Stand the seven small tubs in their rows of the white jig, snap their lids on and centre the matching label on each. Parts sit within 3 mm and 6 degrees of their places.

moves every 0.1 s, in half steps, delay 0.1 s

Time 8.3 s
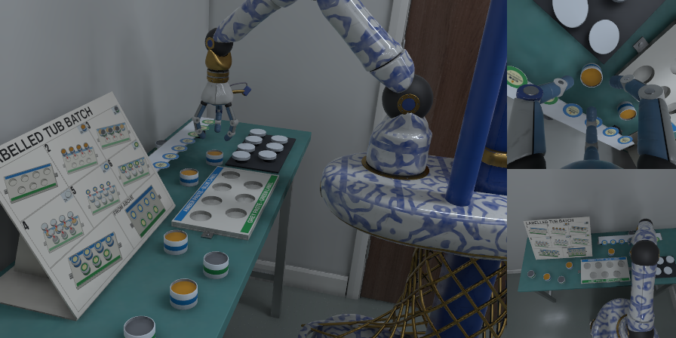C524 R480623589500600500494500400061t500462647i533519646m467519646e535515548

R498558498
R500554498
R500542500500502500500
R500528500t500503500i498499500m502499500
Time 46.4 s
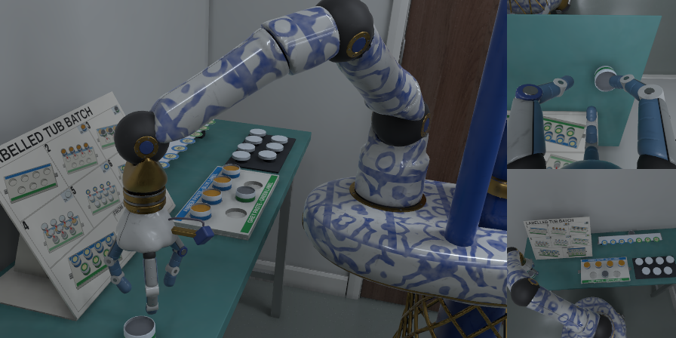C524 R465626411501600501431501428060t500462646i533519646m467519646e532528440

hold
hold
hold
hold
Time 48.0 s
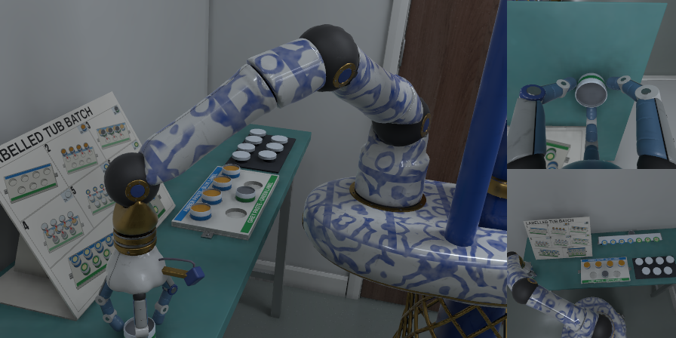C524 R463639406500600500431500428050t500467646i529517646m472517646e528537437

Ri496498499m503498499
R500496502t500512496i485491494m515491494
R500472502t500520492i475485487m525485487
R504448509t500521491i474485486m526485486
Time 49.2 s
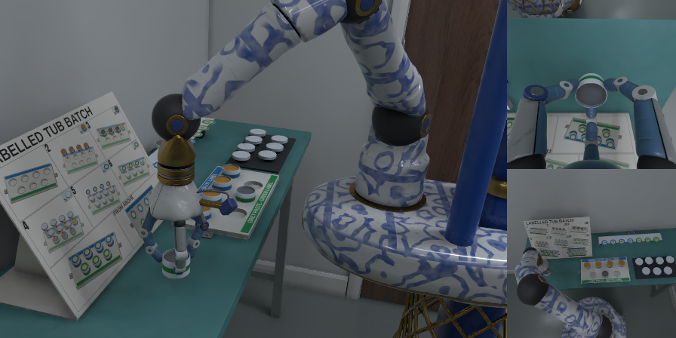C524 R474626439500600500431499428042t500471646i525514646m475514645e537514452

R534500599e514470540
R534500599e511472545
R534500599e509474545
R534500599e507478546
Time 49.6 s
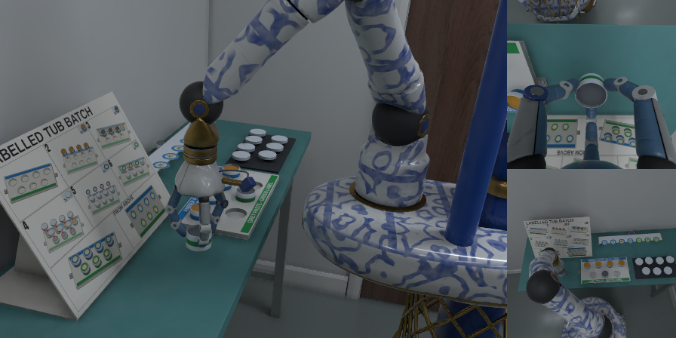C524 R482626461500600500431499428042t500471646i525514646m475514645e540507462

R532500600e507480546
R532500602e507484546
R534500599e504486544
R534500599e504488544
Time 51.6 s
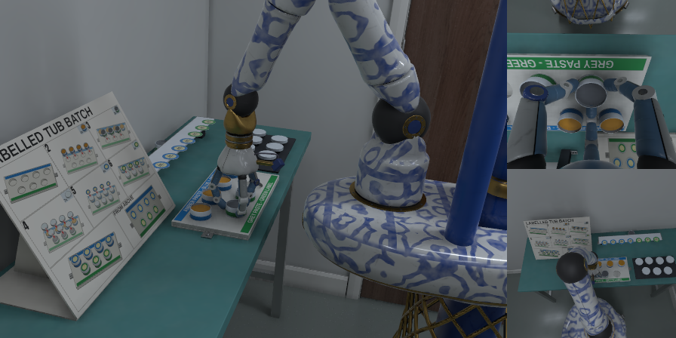C524 R497638509501600500431501428042t500471646i525514646m475514646e532504486

Rt500499500i501500500m499500500
Rt500498500i501501500m499501500
Rt500498500i501501500m499501500
Rt500494500i505503500m495503500
Ri506504500m494504500
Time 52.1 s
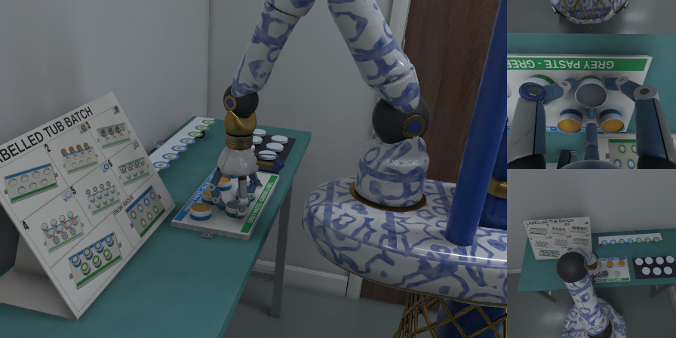C524 R497638509500600500431501428048t500467646i528516646m473516646e532505487

hold
R500496500t500498500
R500474500
R500450500
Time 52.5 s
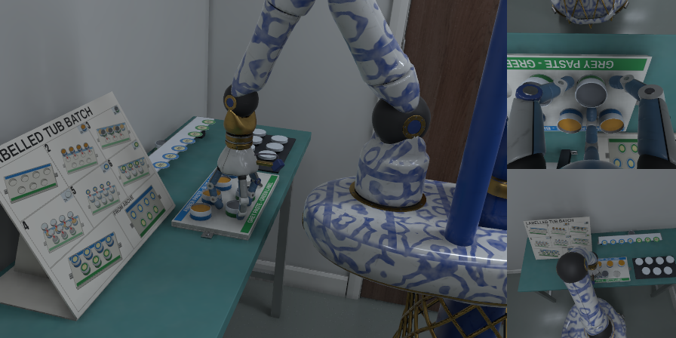C524 R497637509500600500431501428060t500462646i533519646m467519646e532504487

R502446500t500499501
R500454502
R500472502
hold
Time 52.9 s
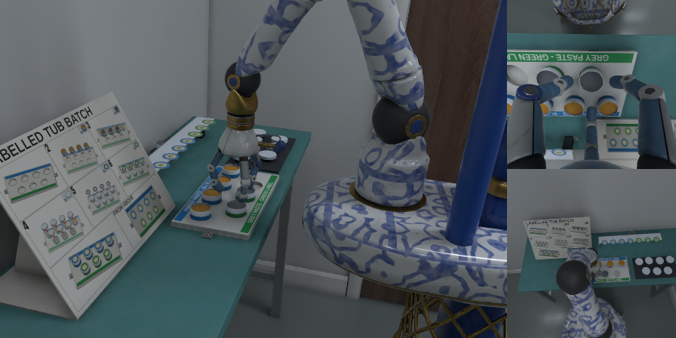C524 R497626509500600500431500428061t500461647i533519646m467519646e542499486

hold
hold
hold
B500496500
B500490500
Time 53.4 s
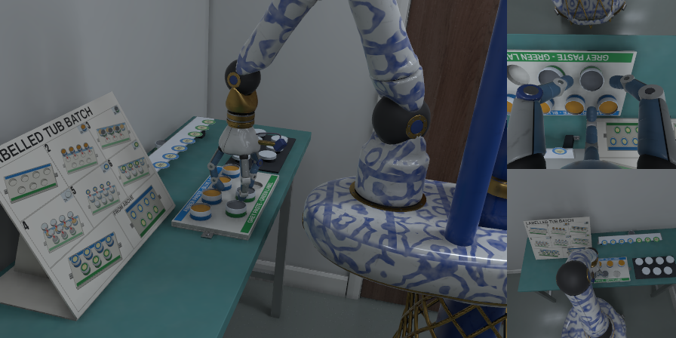C524 R497626509500600500431500428061t500461647i533519646m467519646e543499486

B500482500
B500475500
B500468500
B501462500
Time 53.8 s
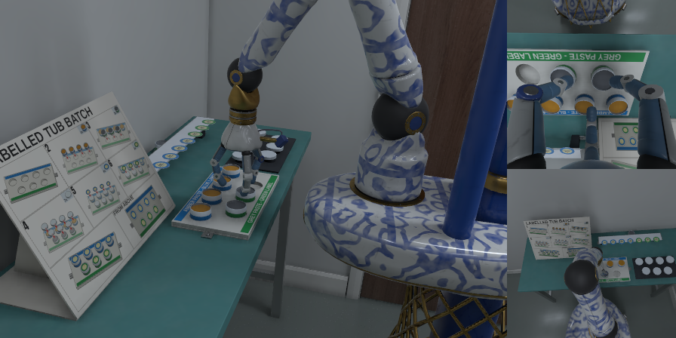C524 R499626516500600500431501428061t500461647i533519646m467519646e544499493

B501456501
B500451501
B500447500
R500498500 B500444500
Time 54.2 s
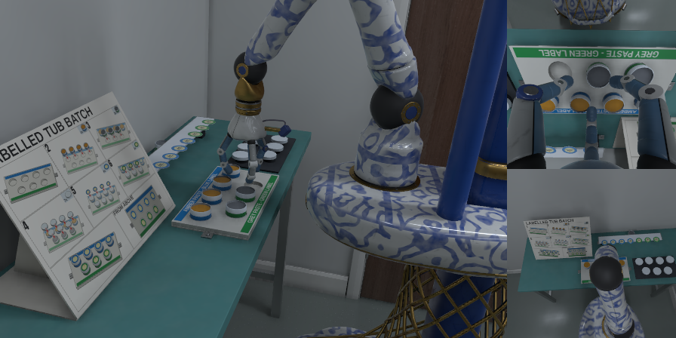C524 R502626535500600500431501428061t500461647i533519646m467519646e547499512

B500442500
B501441500
B501441501
B500442501
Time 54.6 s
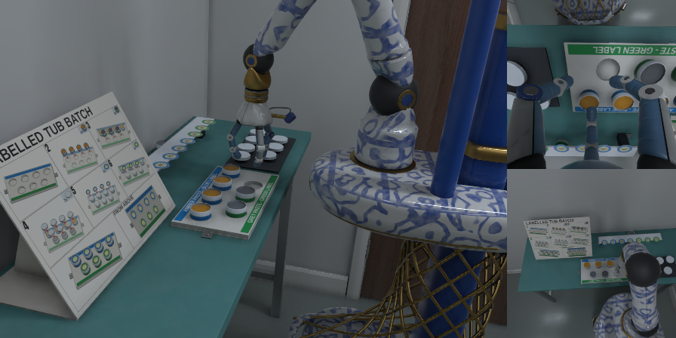C524 R506626560500600500431500428061t500461647i533519646m467519646e552499537

B500443500
B500446500
B501449500
B501454500
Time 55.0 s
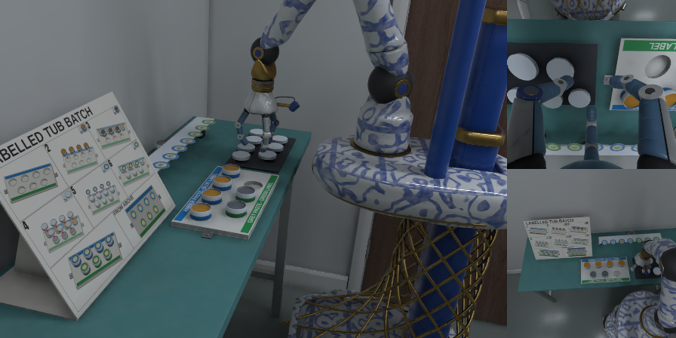C524 R511626585500600500431500428061t500461647i533519646m467519646e556499562

B500459501
B500465500
B500471500
B500479500
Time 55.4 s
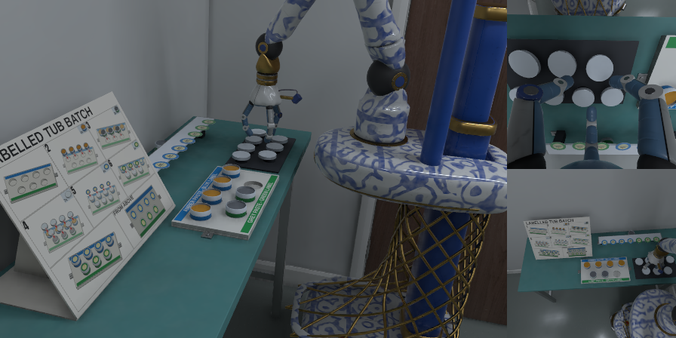C524 R514626603500600500431500428061t500461647i533519646m467519646e559499580

B500487500
B500494500
hold
hold
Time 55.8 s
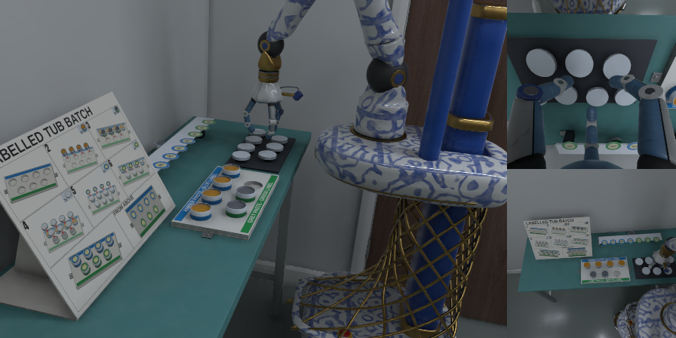C524 R515626609500600500431500428061t500461647i533519646m467519646e560499587

hold
Rm500500501
Rt500506502i498499502m501499502
Rt500527502i497500506m506496505
Rt500548497i485495508m513491508
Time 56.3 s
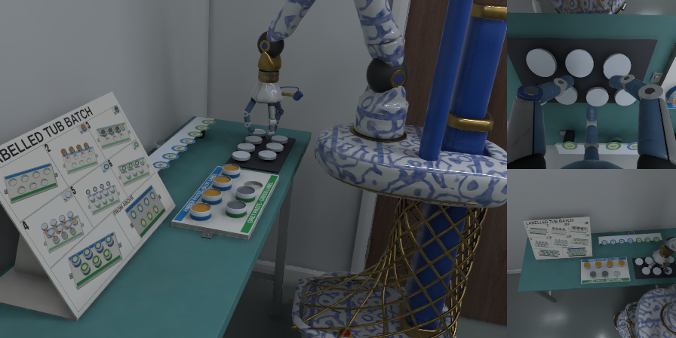C524 R515626609500600500431500428060t500462647i533519647m467519647e560499587

Rt500560484i485496507m515491507
Rt500545482i485494503m514492503
Rt500523487m509495500
Rt500506495i495498500m504497500
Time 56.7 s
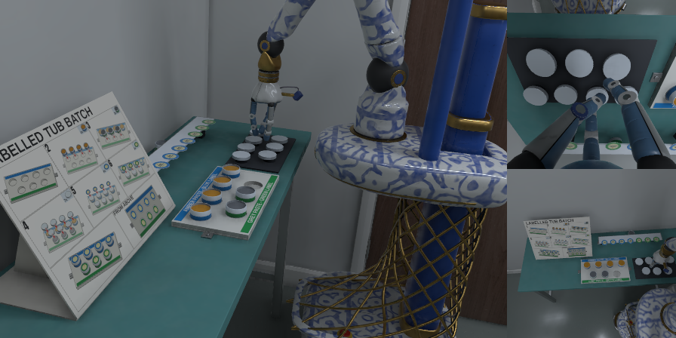C524 R515626609500600500431500428033t500523638i520516656m479511656e560499587

Rt500505496i495498500m502498500
hold
R489488498500496500500
R472474493500490502500
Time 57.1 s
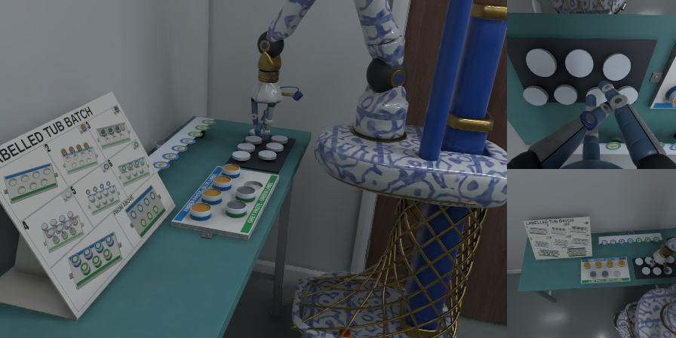C524 R515626609500600500431500428031t500533631i514513656m484508656e560499587

R445474488500486502500
R421482482500484502500
R408492479500484502500
R406494477503482504500
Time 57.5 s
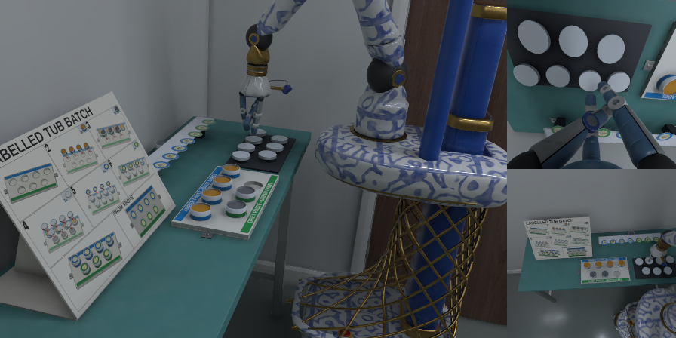C524 R503621606499600501438500421030t500534630i513513656m484508655e558500585

R406496477501480504500
R406496477501480504500
R406496479501482504500e450538485
R406494477501480504500
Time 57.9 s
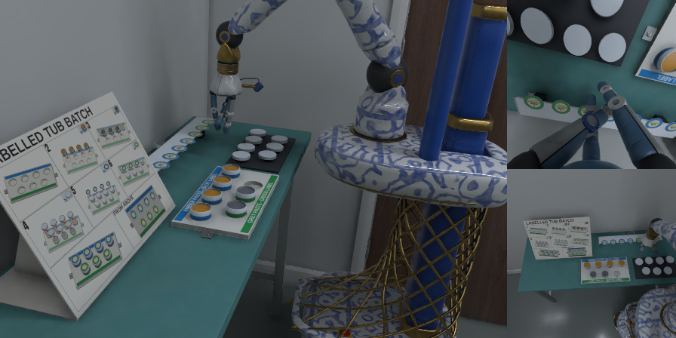C524 R482620601498600502450500413030t500534630i513513656m484508655e546508582

R406496479501480506500
R404496480501482506500
R406494479501482504500
R411496480501482504500
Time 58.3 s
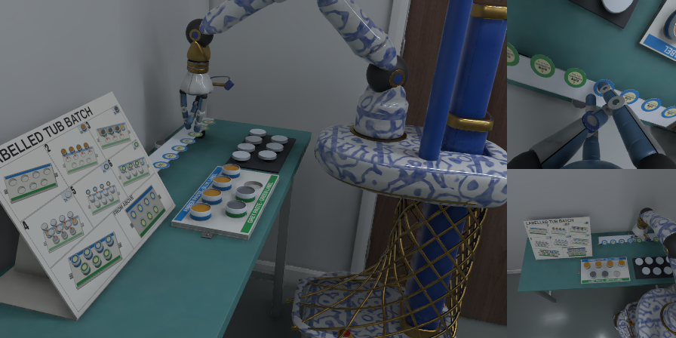C524 R461619596496600502464500407030t500534630i513513656m484508655e535518580

R428498485499486504500
R447498488499488504500
R470498493501492504500
R489498498
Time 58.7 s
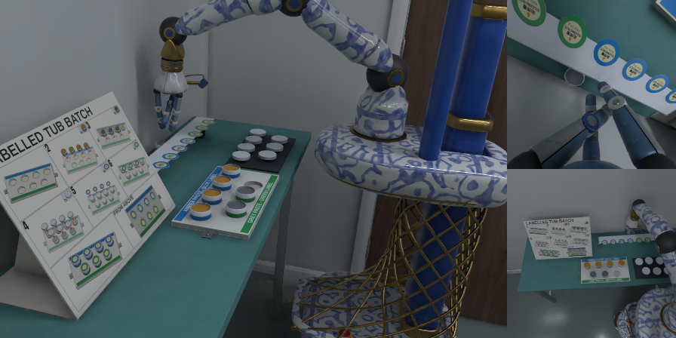C524 R445619592495600502475500403030t500534630i513513656m484508655e525529582

R498498500
hold
hold
hold
R487516509
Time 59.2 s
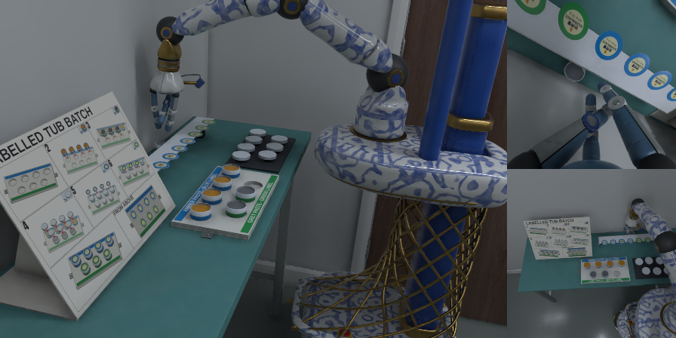C524 R444618592494600502476500403030t500534630i513513656m484508655e525530582

R476534515
R476546515
R483550509
R489548506e484532499
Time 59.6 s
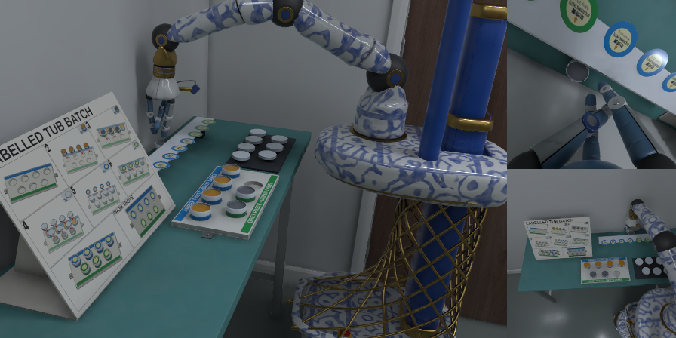C524 R440625594494600502476500403030t500534630i513513656m484508655e521536584

R494544503e489526496
R498536500e494518499
R499526504e494512501
R502514512
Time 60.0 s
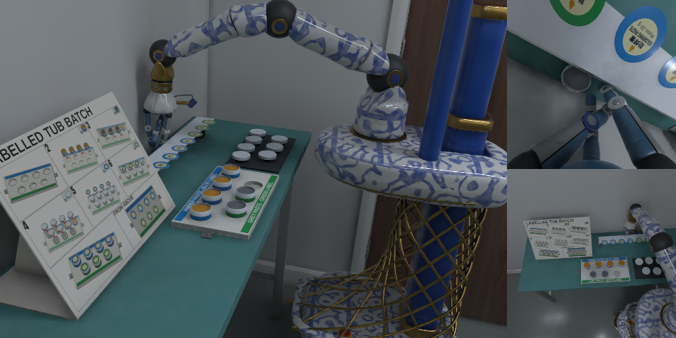C524 R438635595494600502476500403030t500534630i513513656m484508655e518542584

R506504521
R509500535
R511498545
R512498551
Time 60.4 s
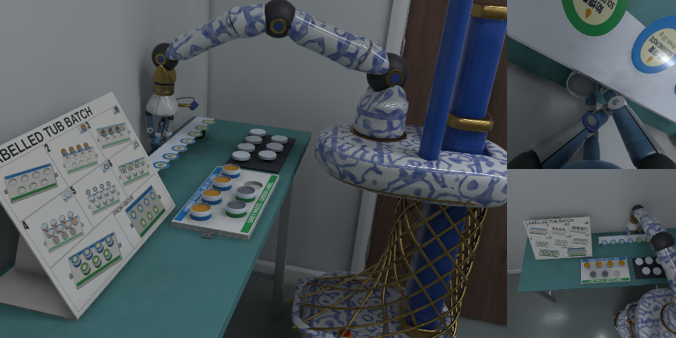C524 R439637600493600502476500403030t500534630i513513656m484508655e518542586

R514500552
R515500556
R515498556
R512498555
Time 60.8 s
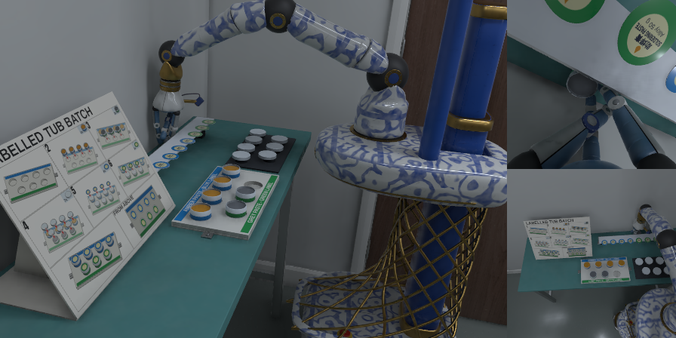C524 R442637612493600502476500403030t500534630i513513656m484508655e518540592

R512500555
R514500554
R514500554
R512500555e502502522
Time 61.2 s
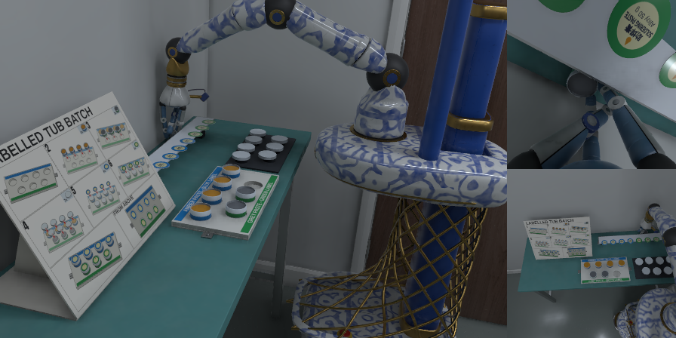C524 R445637624493600502476500403030t500534630i513513656m484508655e519538599

R512500555
R514500554
R515498556
R512498555
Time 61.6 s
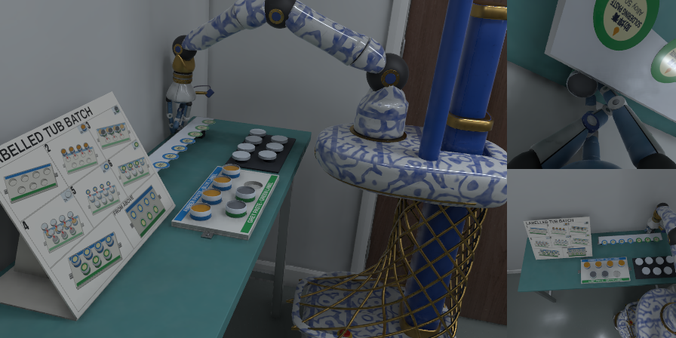C524 R448637636493600502476500403030t500534630i513513656m484508655e520539605

R512500555
R514500552
R513500546
R509500535
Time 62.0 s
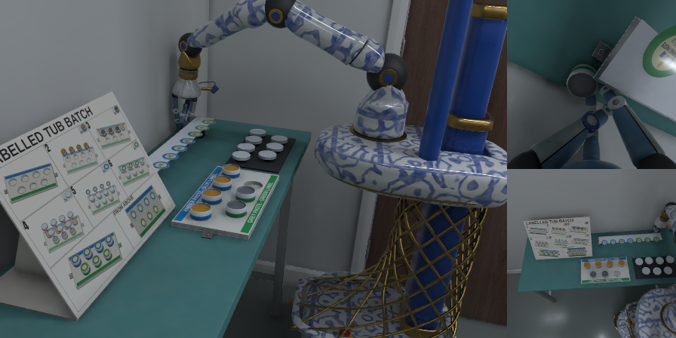C524 R451637648494600502476500403030t500534630i513513656m484508655e520540612

R506496523
R501482504
R497464486
R499444482
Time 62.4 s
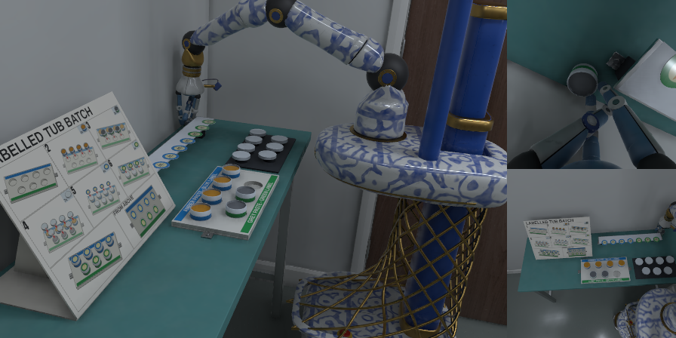C524 R452635653493600502476500403030t500534630i513513656m484508655e521539614

R506430489
R531436492500496500500e529446480
R559450491500492500500e541432478
R574464492500484498500e550430482
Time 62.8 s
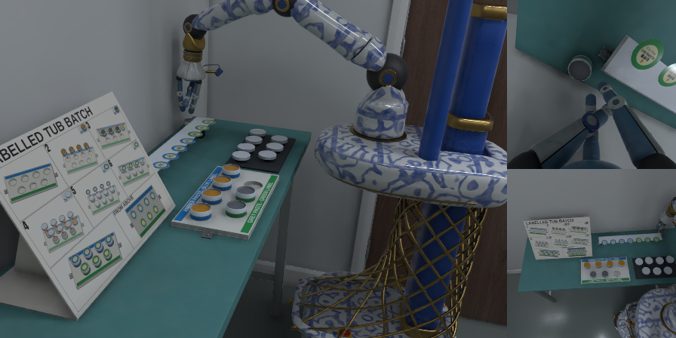C524 R455622650493600502477500403030t500534630i513513656m484508655e526530611

R574474492502472498500
R558482493502468498500
R542488494502472498500
R522494498502484498500
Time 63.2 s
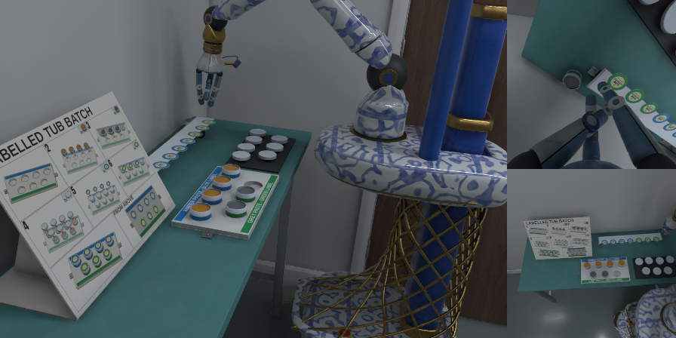C524 R470615649492600502495501400030t500534630i513513656m484508655e536516608

hold
R500500500
hold
Rt500499501i501500500
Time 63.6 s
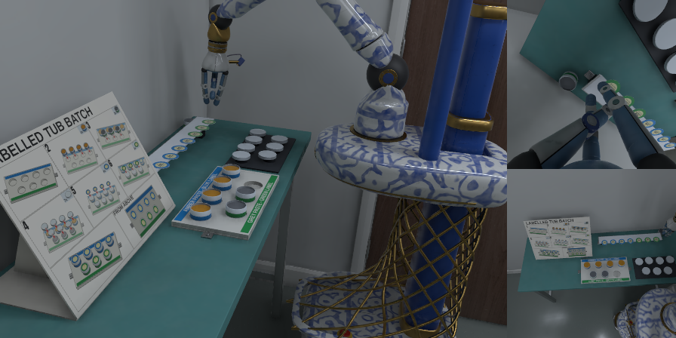C524 R473615648493600502502502400030t500534630i513513656m484508655e538514608

Rt500487510i509504501m492505501
R500500500500498500500t500456524i526512501m473516501
Rt500426524i545522496m456527496
R500500500500500500500t500406507i544521493m458525492
Rt500428496i536518490
